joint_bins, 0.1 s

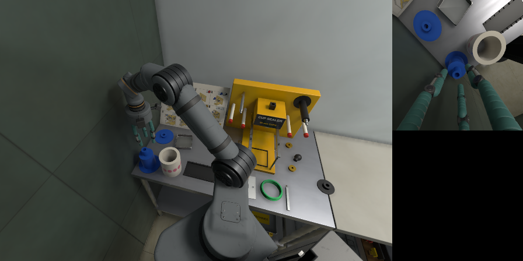R joints 41 -62 44 78 -16 70 -139, 581 66 200, -3 4 -100, -66 -75 0, 52. Torso joints 826. Base. Head -31 48. Camera 7 129 858, 57 -34 -75, -51 -86 0

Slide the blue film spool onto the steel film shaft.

129 122 129 126 126 127 124 104 128 128 128 128 128 128
